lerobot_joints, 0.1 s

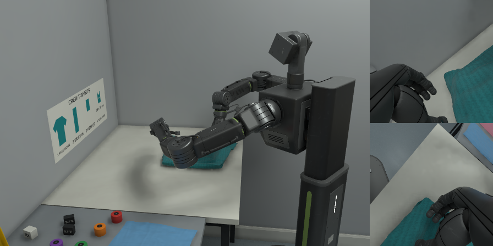R joints 92 11 -96 104 99 -66 -27, 363 83 112, 15 -26 -95, -45 84 -30, 36, tips 13 15 104, 18 63 105, 4 64 105, -11 64 102, -23 65 92. L joints 47 63 -52 97 98 -33 -30, 579 245 110, 29 -28 -91, -66 63 -41, 35, tips 13 -15 104, 18 -63 105, 3 -64 105, -10 -63 102, -23 -66 92. Torso joints 653. Base. Camera -673 1262 775, 69 -63 -34, -68 -73 -3
{"right_j1.pos": 92.4, "right_j2.pos": 10.7, "right_j3.pos": -96.3, "right_j4.pos": 104.3, "right_j5.pos": 99.1, "right_j6.pos": -65.9, "right_j7.pos": -26.8, "right_grip.pos": 44, "right_thumb_x.pos": 12.7, "right_thumb_y.pos": 15.3, "right_thumb_z.pos": 104.4, "right_index_x.pos": 17.6, "right_index_y.pos": 63.4, "right_index_z.pos": 105.1, "right_middle_x.pos": 3.7, "right_middle_y.pos": 63.6, "right_middle_z.pos": 105.0, "right_ring_x.pos": -10.6, "right_ring_y.pos": 63.5, "right_ring_z.pos": 102.0, "right_little_x.pos": -23.1, "right_little_y.pos": 65.3, "right_little_z.pos": 91.8, "left_j1.pos": 47.2, "left_j2.pos": 63.4, "left_j3.pos": -52.0, "left_j4.pos": 97.4, "left_j5.pos": 98.2, "left_j6.pos": -33.3, "left_j7.pos": -29.9, "left_grip.pos": 44, "left_thumb_x.pos": 12.7, "left_thumb_y.pos": -15.4, "left_thumb_z.pos": 104.3, "left_index_x.pos": 17.6, "left_index_y.pos": -63.1, "left_index_z.pos": 105.2, "left_middle_x.pos": 3.0, "left_middle_y.pos": -63.5, "left_middle_z.pos": 105.2, "left_ring_x.pos": -10.4, "left_ring_y.pos": -63.5, "left_ring_z.pos": 101.9, "left_little_x.pos": -23.3, "left_little_y.pos": -65.5, "left_little_z.pos": 91.5, "t1.pos": 653.0, "forward.pos": 0.0, "left.pos": 0.0, "turn_left.pos": 0.0}

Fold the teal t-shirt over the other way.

{"right_j1.pos": 90.6, "right_j2.pos": 20.6, "right_j3.pos": -95.3, "right_j4.pos": 106.2, "right_j5.pos": 101.8, "right_j6.pos": -65.3, "right_j7.pos": -34.8, "right_grip.pos": 44, "right_thumb_x.pos": 12.5, "right_thumb_y.pos": 15.3, "right_thumb_z.pos": 104.0, "right_index_x.pos": 17.6, "right_index_y.pos": 63.3, "right_index_z.pos": 105.1, "right_middle_x.pos": 3.0, "right_middle_y.pos": 63.4, "right_middle_z.pos": 104.5, "right_ring_x.pos": -10.6, "right_ring_y.pos": 63.6, "right_ring_z.pos": 101.9, "right_little_x.pos": -23.1, "right_little_y.pos": 65.5, "right_little_z.pos": 91.4, "left_j1.pos": 54.7, "left_j2.pos": 55.1, "left_j3.pos": -57.1, "left_j4.pos": 93.4, "left_j5.pos": 84.8, "left_j6.pos": -36.5, "left_j7.pos": -16.7, "left_grip.pos": 45, "left_thumb_x.pos": 12.5, "left_thumb_y.pos": -15.0, "left_thumb_z.pos": 105.0, "left_index_x.pos": 17.6, "left_index_y.pos": -63.2, "left_index_z.pos": 105.2, "left_middle_x.pos": 3.8, "left_middle_y.pos": -63.3, "left_middle_z.pos": 104.4, "left_ring_x.pos": -10.1, "left_ring_y.pos": -63.2, "left_ring_z.pos": 101.8, "left_little_x.pos": -23.2, "left_little_y.pos": -65.6, "left_little_z.pos": 91.5, "t1.pos": 653.0, "forward.pos": 0.0, "left.pos": 0.0, "turn_left.pos": 0.0}
